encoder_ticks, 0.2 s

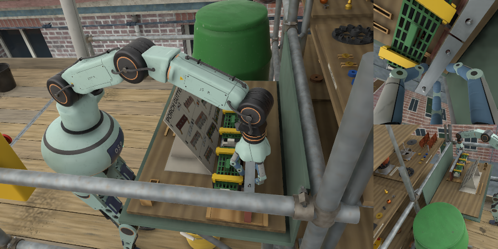R joints 18 55 48 2 72 -17, 640 -203 192, 0 1 -100, 100 -2 0, 43, tips 0 -26 148, 25 18 147, -26 18 147. Torso joints 310. Base. Camera 620 -771 879, -21 73 -65, 98 18 -11
2250,2674,2595,2073,2868,1853,43,0,-26,148,25,18,147,-26,18,147,310,0,0,2048

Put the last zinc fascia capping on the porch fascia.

2251,2674,2596,2073,2867,1853,60,0,-37,147,34,21,147,-34,21,147,310,0,0,2048
